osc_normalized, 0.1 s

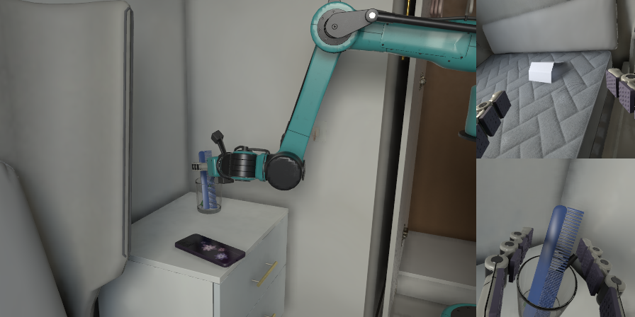R -21 -902 136, -63 -74 -24, -76 65 0, 60. L 492 -123 396, 53 -79 -29, -84 -52 -14, 116. Camera 1027 -312 468, -88 -41 -25, -43 90 1

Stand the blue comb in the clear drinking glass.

[0.025, 0.030, 0.032, 0.049, -0.050, 0.000, -0.04, 0.000, 0.000, 0.000, 0.000, 0.000, 0.000, -1.00]
